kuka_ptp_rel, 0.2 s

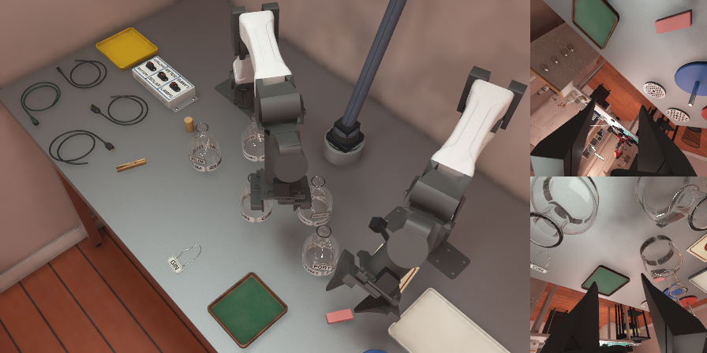R joints 58 32 60 68 93 8, 298 80 934, 22 25 -94, -76 65 -1, 60. L joints -15 -25 125 37 72 20, 358 311 964, 71 -12 -69, -28 85 -44, 60. Camera 729 522 1819, -41 -46 -79, -74 67 0

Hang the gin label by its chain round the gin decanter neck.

R: PTP_REL {A1 -5.92, A2 -3.51, A3 4.67, A4 -1.15, A5 -0.63, A6 -0.84}
L: PTP_REL {A1 8.70, A2 11.69, A3 -11.41, A4 4.14, A5 5.10, A6 1.03}
